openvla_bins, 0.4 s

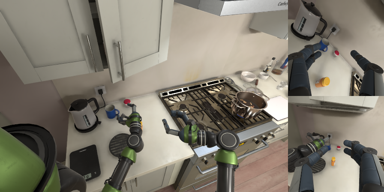R 119 101 650, -60 -46 65, 77 -55 33, 39, tips 0 -29 145, 12 27 147, -12 27 147. L -117 92 845, -52 -33 78, 57 -82 4, 76, tips 0 47 146, 12 -46 147, -12 -46 147. Camera 914, 0 -75 -66

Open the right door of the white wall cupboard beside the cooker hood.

92 94 114 136 109 137 80 128 128 128 128 128 128 128 128 128 146 143 159 120 148 183 154 128 128 128 128 128 128 128 128 128
